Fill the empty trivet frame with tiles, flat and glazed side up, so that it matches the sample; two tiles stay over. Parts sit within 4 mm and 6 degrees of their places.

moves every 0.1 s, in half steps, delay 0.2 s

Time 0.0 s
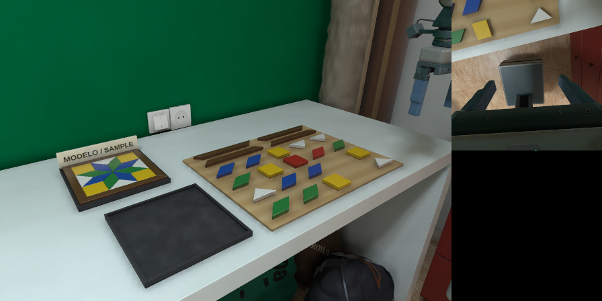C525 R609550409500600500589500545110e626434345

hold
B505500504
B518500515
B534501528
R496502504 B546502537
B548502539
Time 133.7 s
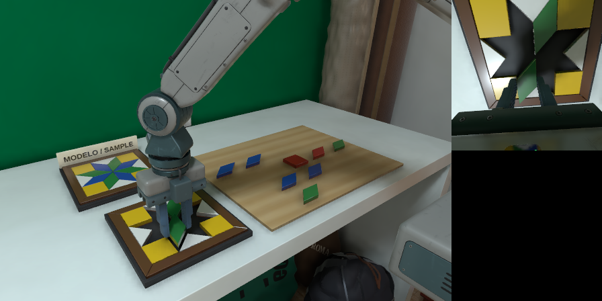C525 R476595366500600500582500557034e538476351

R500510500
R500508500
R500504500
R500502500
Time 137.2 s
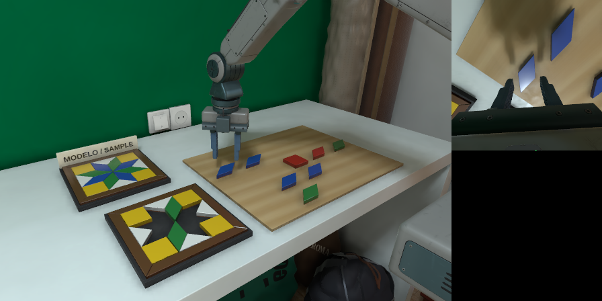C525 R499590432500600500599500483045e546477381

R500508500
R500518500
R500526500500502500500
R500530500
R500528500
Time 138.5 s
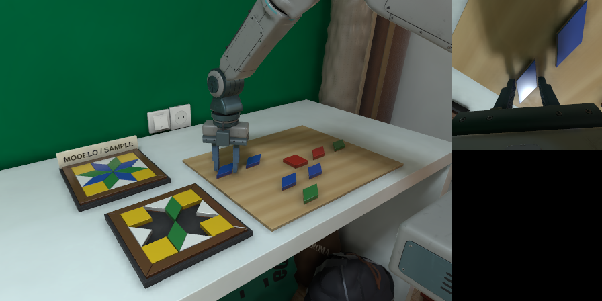C525 R499599432500600499598500482036e544482383

hold
R500500500500500500497
hold
hold
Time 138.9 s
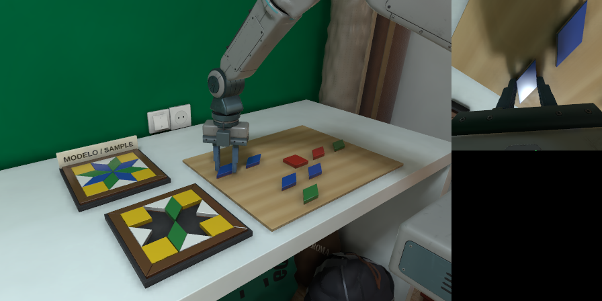C525 R499598432499600500598501482034e544482383

R500486500
R498472494
R485464468
R470464440
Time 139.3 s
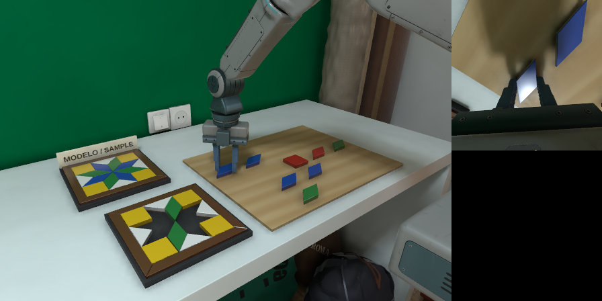C525 R499597432500600500598500482034e545480382

R455474415
R450488402
R448496396
R449498395
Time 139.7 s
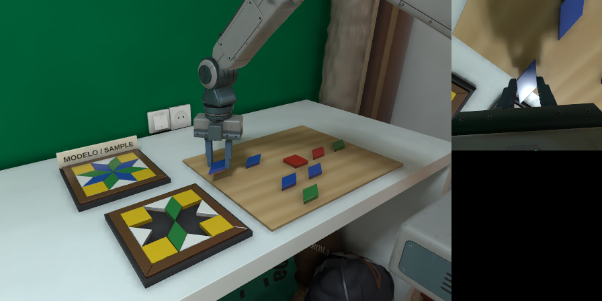C525 R492590418500600500598500482034e543476371

R448500396
R448500396
R449502398
R451500403
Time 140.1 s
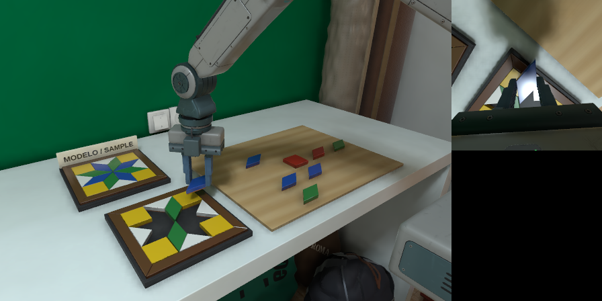C525 R482590398500600500598500482034e540476361

R457502417
R464506429
R473510444
R479512458
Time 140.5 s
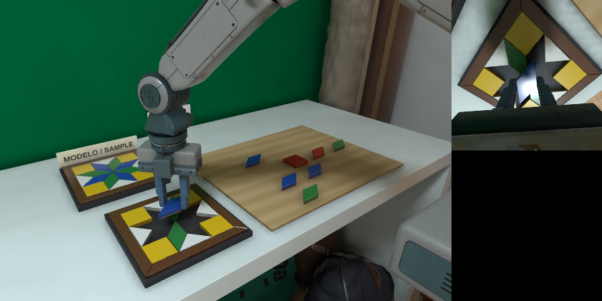C525 R471591376500600500598500482034e536480348

R487514474
R493512488
R498506497
hold
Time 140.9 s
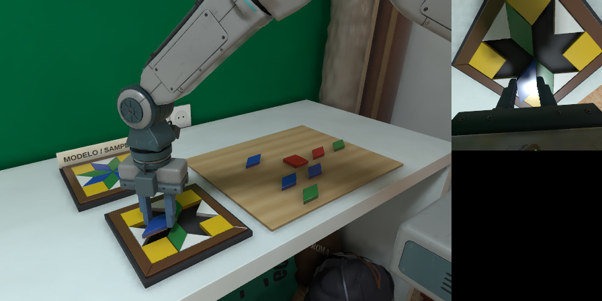C525 R467594368500600500598500482034e534483344

hold
hold
R501502502
R503506500
R503510500500498500500
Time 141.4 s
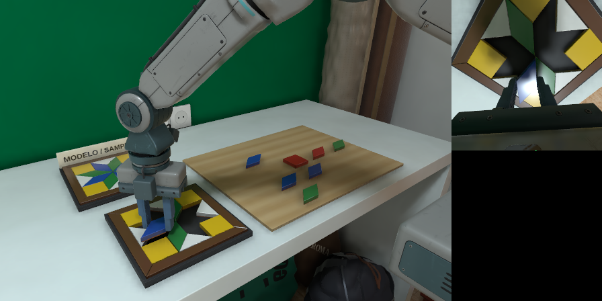C525 R467594368500600499598500482034e534483345

R500510500
R500508500
R500508500
R500506500
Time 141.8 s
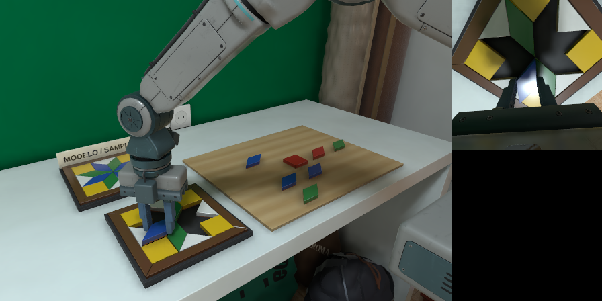C525 R467596368500600500599500483034e533484345

R500504500
hold
hold
R500500500500500500506
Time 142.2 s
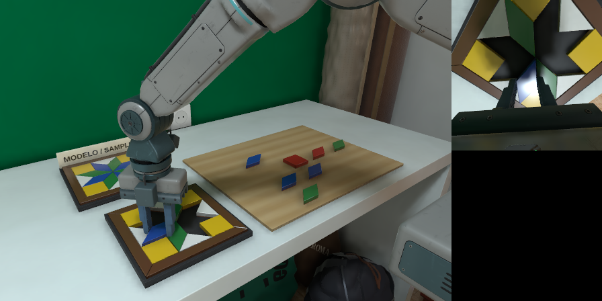C525 R467597368500600500599500483034e533485345

hold
hold
hold
hold
hold
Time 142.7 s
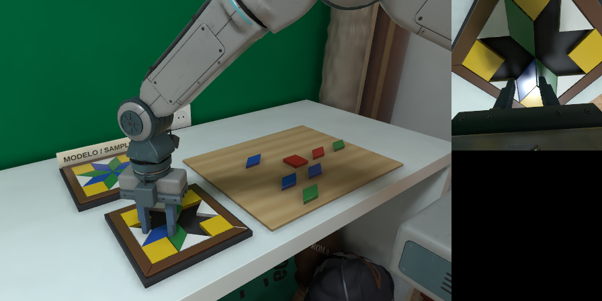C525 R467597368500600500599500483040e533485345

R501488502
R505472503
R520454512
R540446527
R570456549
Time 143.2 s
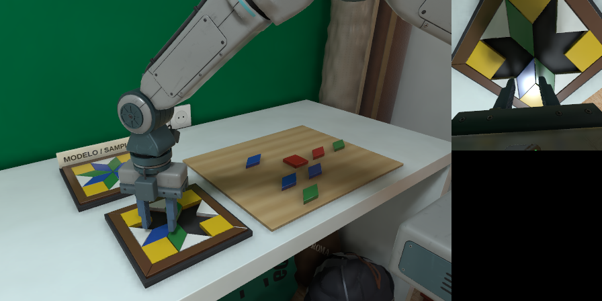C525 R468594368500600500599500483040e534483345

R596474566500500500505
R608490575e542444533
R610496576e540454537
R611500575
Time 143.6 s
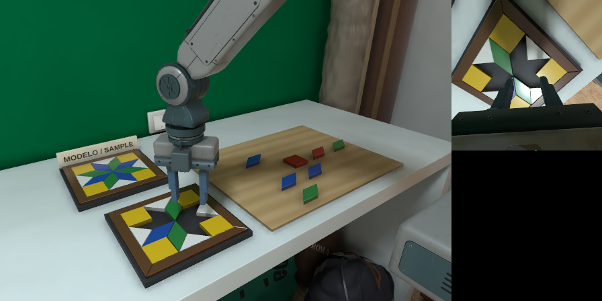C525 R487586382499600500599501483045e544467351

R610500573
R610500573
R606500572
R598500568
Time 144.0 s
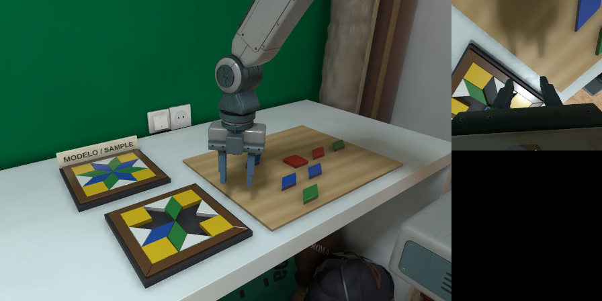C525 R510586398499600500599501483045e553459362

R589500560
R577504551
R563506544
R549510535
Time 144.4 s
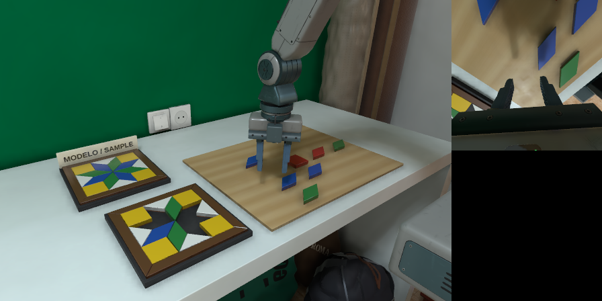C525 R528586410499600500599501483045e560456370

R538514526
R522514515
R511512507
R504508502
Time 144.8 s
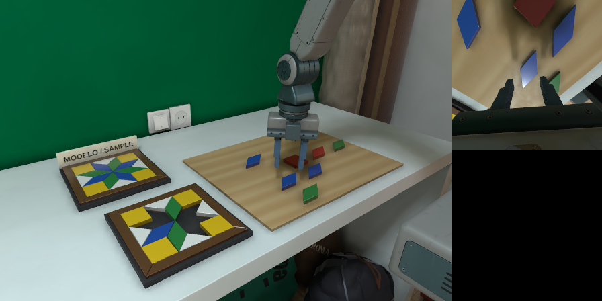C525 R538589417499600500599501483045e564456378

hold
hold
hold
R500508500
R500518500
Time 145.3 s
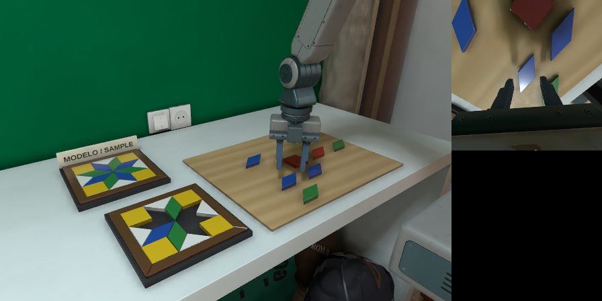C525 R538590417500600500599500483045e564456378

R498526501500502500500
R498530501
R500526500
R501520502500500500497
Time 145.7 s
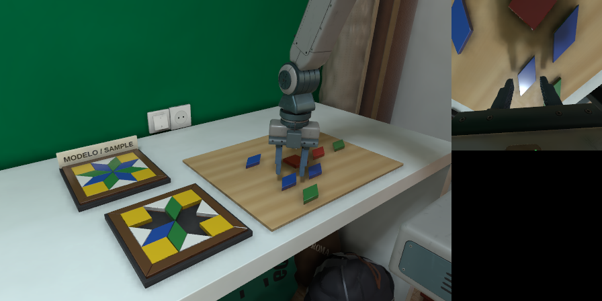C525 R538595417500600500598500482045e562459381

R500514500
R500510500500500500497
hold
R500500500500500500497
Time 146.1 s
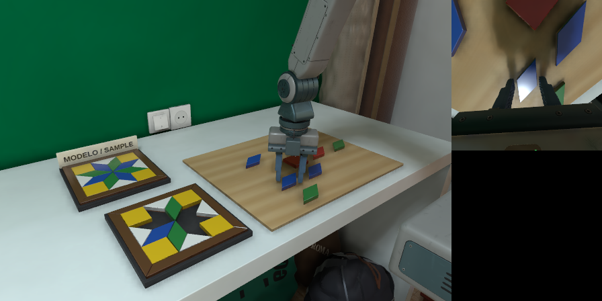C525 R538598417500600500598500482039e560462383

hold
R500500500500500500497
hold
R501500502500500500497
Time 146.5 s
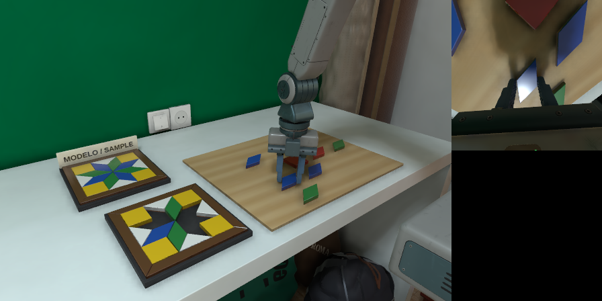C525 R538598417500600500598500482034e560462383

hold
hold
hold
R501500502500500500497
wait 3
R499488498
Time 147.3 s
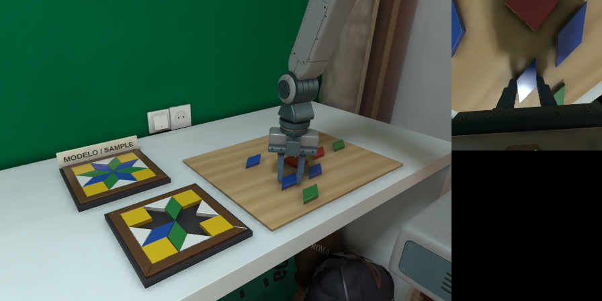C525 R538598418500600500598500482034e561462383

R496476495
R477466480500492500500
R454462462500480500500
R438472447500460500500
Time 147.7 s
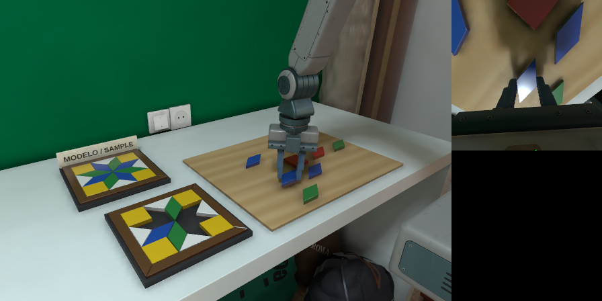C525 R538595417500600500598500483034e561460381

R432486444500442500500
R434498446499436498500
R439500449500434500500
R444500452500434500500
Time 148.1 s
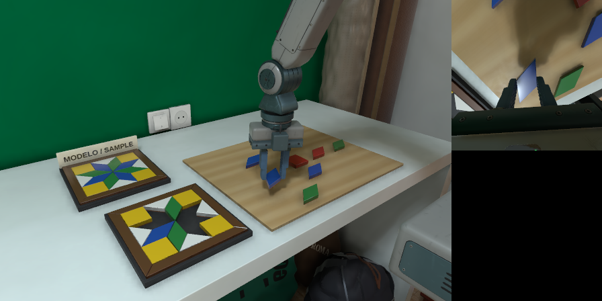C525 R523590405500600500598500522034e558458372

R447498456500436500500
R445500457500436500500
R444500455498434501500
R443500454498434501500
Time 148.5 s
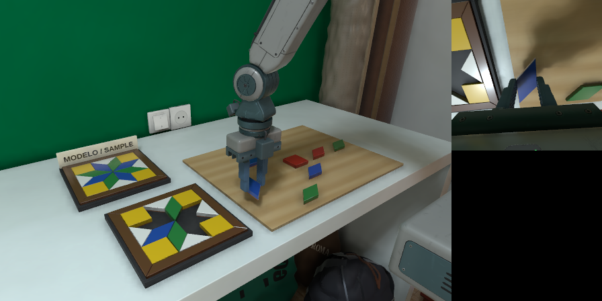C525 R512590396500600500580500560034e556459370

R441500452500436500500
R436500446500440500500
R435502444500446500500
R438504447500460500500
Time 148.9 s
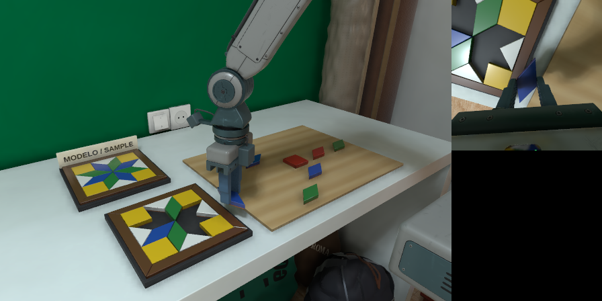C525 R500590385500600500542500591034e553462368

R445506454500476500500
R456508464
R466512473
R479512483
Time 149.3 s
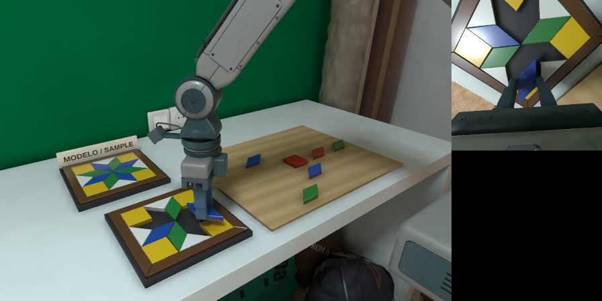C525 R487591375500600500518500598034e547467365

R489512493
R498506497
R499502498
hold
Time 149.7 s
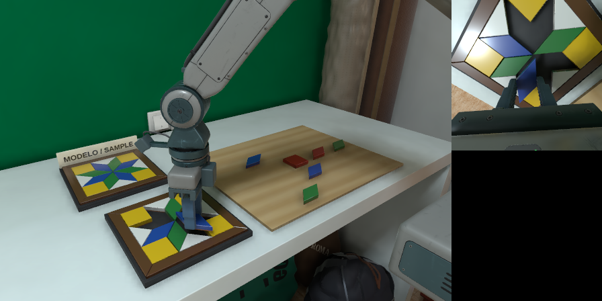C525 R483594371500600500518500598034e543471363

hold
R500500500500498500500
R500504500
R499508498500498500500
R499508498500498500500
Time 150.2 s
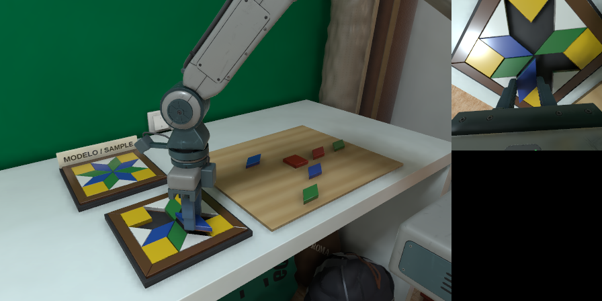C525 R483594371500600500517500599034e543472363

R500508500
R500508500
R500508500
R500506500
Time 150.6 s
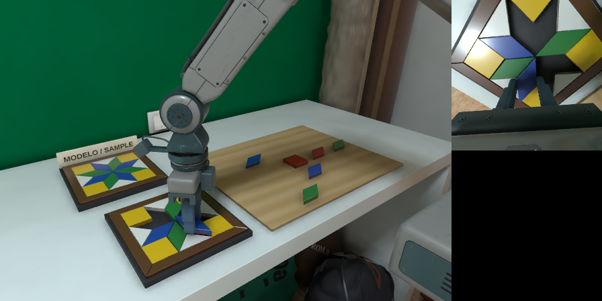C525 R483596371500600500516500599034e542473363

R500506500
hold
hold
hold
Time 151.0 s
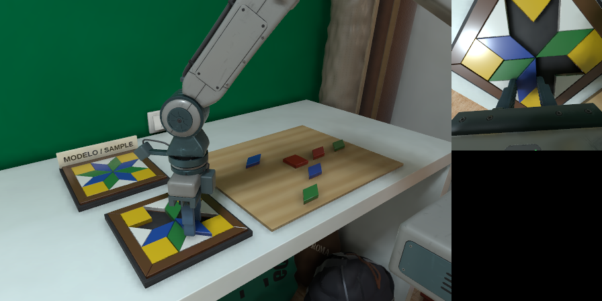C525 R483597371500600500516500599034e542474363

R501500502500500500506
hold
hold
hold
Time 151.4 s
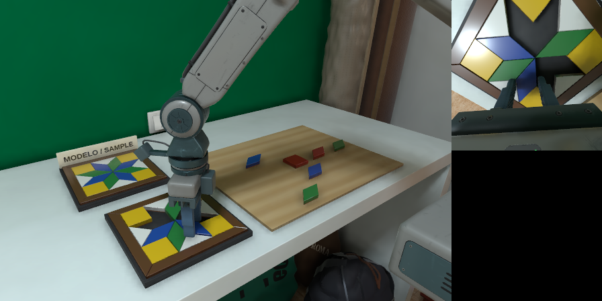C525 R483597371500600500516500599040e542474363

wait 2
R500486500
R504472502
R522454508500494500500
R545446521500488500500
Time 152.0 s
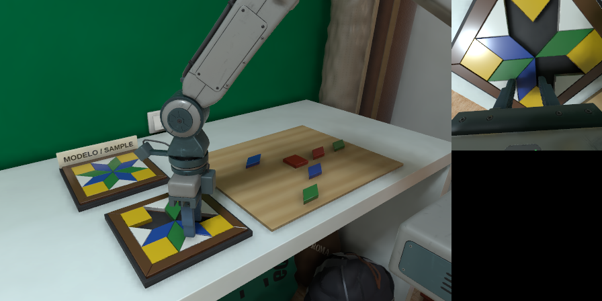C525 R483596371500600500516500599040e543472363

R577456538500476500500
R605476552500462500505
R619490559499450498500
R620496558499446498500
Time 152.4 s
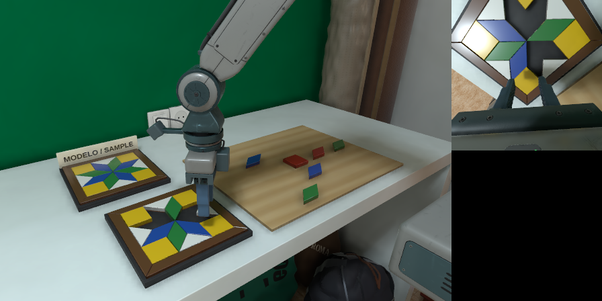C525 R495586377500600500503500600041e554460368

R619500556499446498500
R616500556500448500500
R608500552500456500500
R599500547499466498500
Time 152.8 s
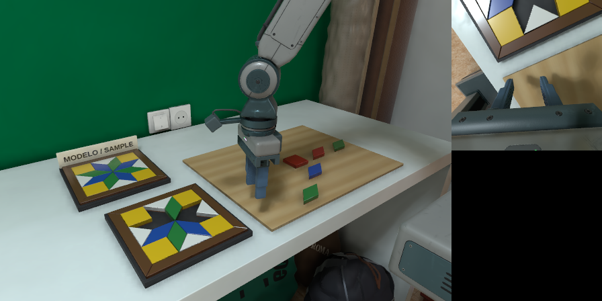C525 R521586390500600500464500593045e569453379

R582504539499478498500
R570506533500488500500
R554510526
R542514520
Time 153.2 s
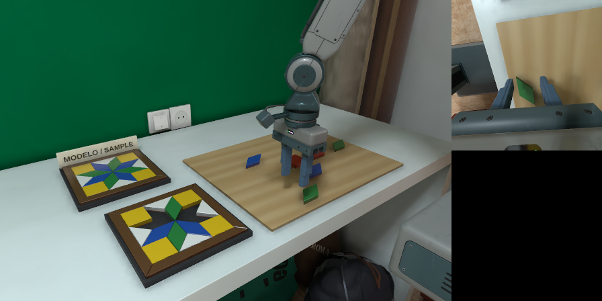C525 R540586399500600500444500583045e580450386

R526516513
R512512506
R504506502
hold
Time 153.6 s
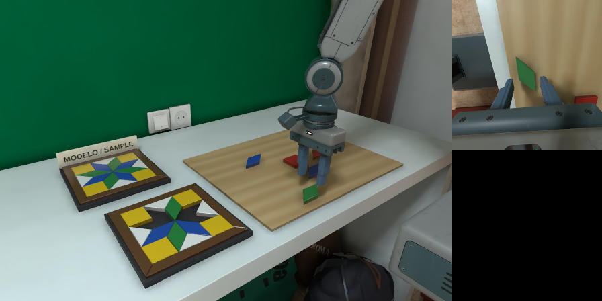C525 R548589403499600500443500582045e582450388

hold
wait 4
R499500498
hold
hold
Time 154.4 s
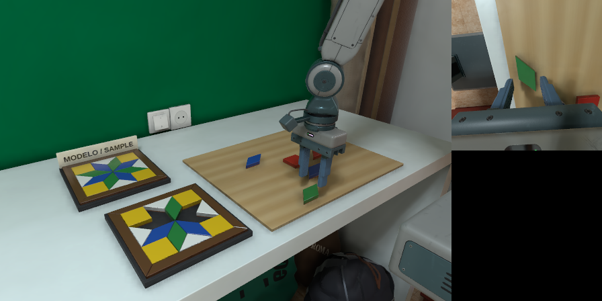C525 R548589403500600500443500582045e582451389

hold
R500508500
R501518502
R501526502
R501530502
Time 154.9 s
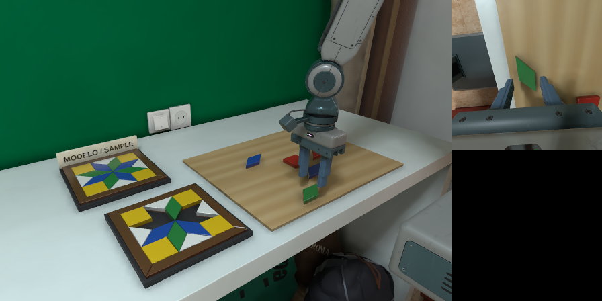C525 R548590403500600500443500582045e581451389

R501528502
R500522500500502500497
R500514500
R500508500500500500497
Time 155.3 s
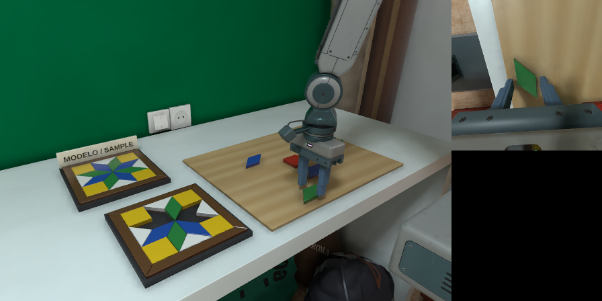C525 R548597403500600500443500582045e576456392

R500504500500498500497
R500500500500500500497
R500500500500500500497
R500500500500500500497
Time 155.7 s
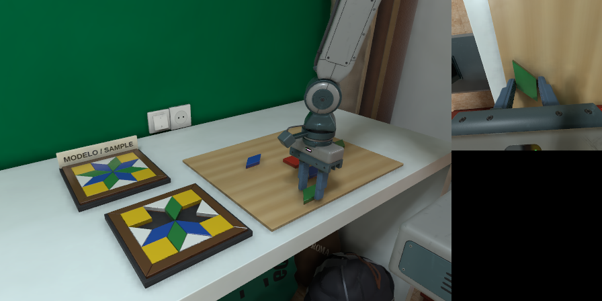C525 R548598403500600500444500583038e575457392

R500500500500500500497
R500500500500500500497
R500498500
R500488500500500500497
R496476498
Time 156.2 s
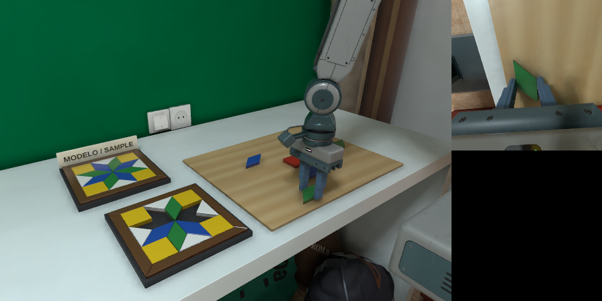C525 R548598403500600500444500583034e575456392

R473466491500504500500
R445464482500508500500
R418474474500516500500
R401486469500524500500
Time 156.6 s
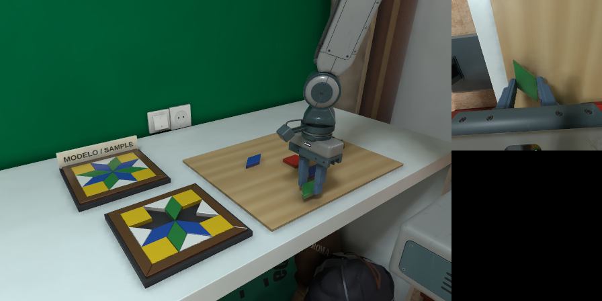C525 R544593402500600500445500584034e577453388

R393496465500530500500
R392498464500534500500
R393500465500538500500
R393500465500540500500
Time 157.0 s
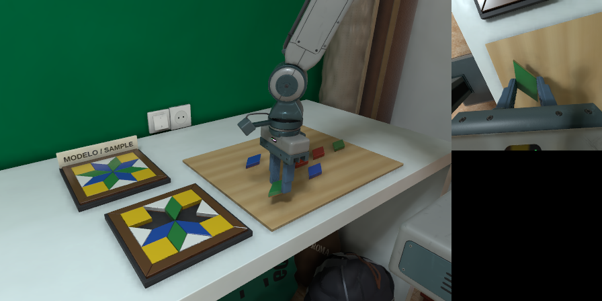C525 R526590396500600500459500591034e569455383

R393500465501540502500e438534455
R393500465501538502500
R394500464501536502500
R396500466500532500500
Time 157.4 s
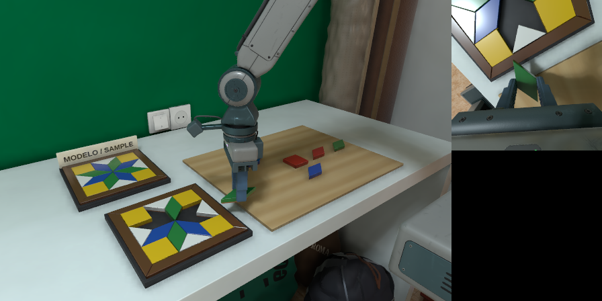C525 R500590387500600500490500600034e552464373

R400500467500528500500
R405502471501522502500
R418504474501512502500
R431506478
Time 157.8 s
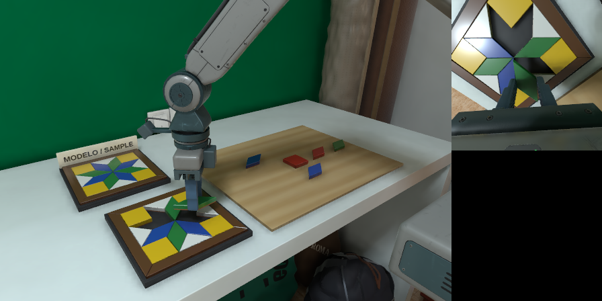C525 R478590380501600500514500599034e541475366

R445508482
R459512487
R475512492
R489510496
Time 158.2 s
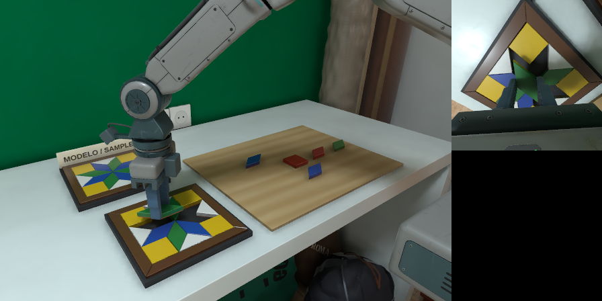C525 R464592375501600500517500599034e535485363

R497506500
R498502501
hold
hold
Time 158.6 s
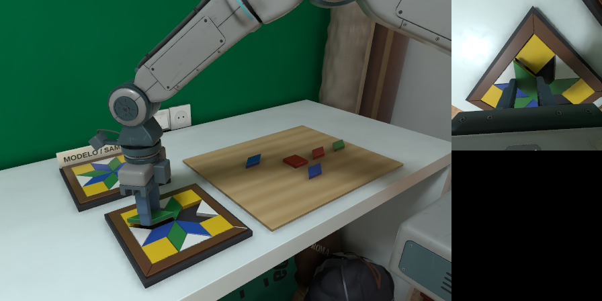C525 R462594375500600500517500599034e534487363

R502500499500502500500
R500504500
R500506500500502500500
R500508500
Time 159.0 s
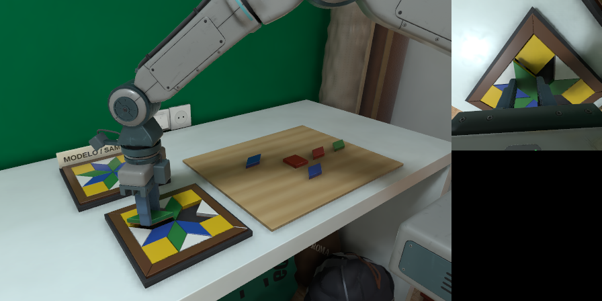C525 R462594375500600500517500598034e534487363

R500510500
R500510500
R501508502
R501506502
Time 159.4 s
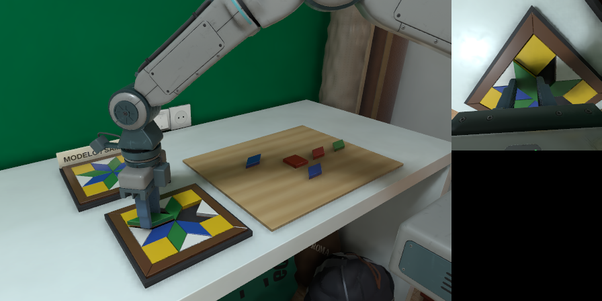C525 R462596375500600500518500598034e534488363

R500504500
R500502500
hold
hold
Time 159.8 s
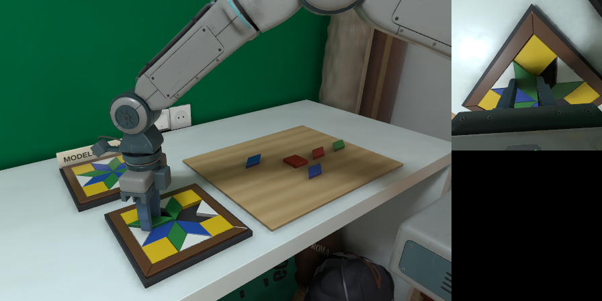C525 R462597375500600500518500598034e533489363

hold
R500500500500500500506
hold
hold
hold
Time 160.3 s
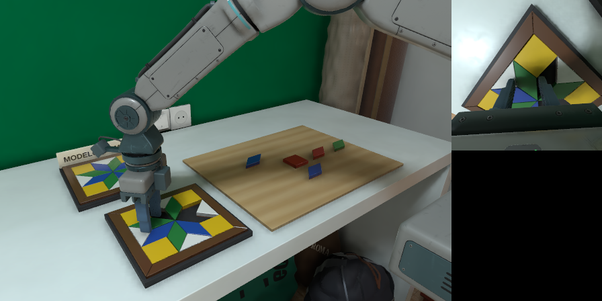C525 R462597375500600500518500598040e533489363

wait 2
R500486500
R502470503
R516452520500496500500
R535446544500490500500
